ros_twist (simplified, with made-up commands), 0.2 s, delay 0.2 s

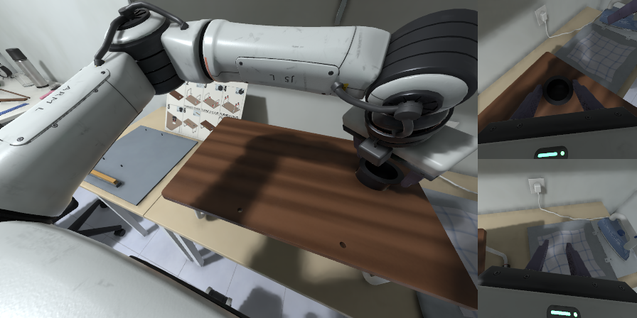R 475 -465 279, 61 -22 -76, -35 -94 0, 45. L 467 -162 263, 49 -42 -76, -65 -76 0, 79. Base. Head 22 45. Camera 146 31 502, 66 27 -70, 38 -93 0

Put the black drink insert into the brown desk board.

right_twist: {linear: {x: 0.000, y: 0.000, z: 0.000}, angular: {x: 0.00, y: 0.00, z: 0.00}}
right_gripper: {position: 0.045}
left_twist: {linear: {x: 0.001, y: -0.001, z: -0.055}, angular: {x: 0.00, y: 0.00, z: 0.00}}
left_gripper: {position: 0.076}
cmd_vel: {linear: {x: 0.000, y: 0.000}, angular: {z: 0.00}}
head: {pan: 0.00, tilt: 0.00}
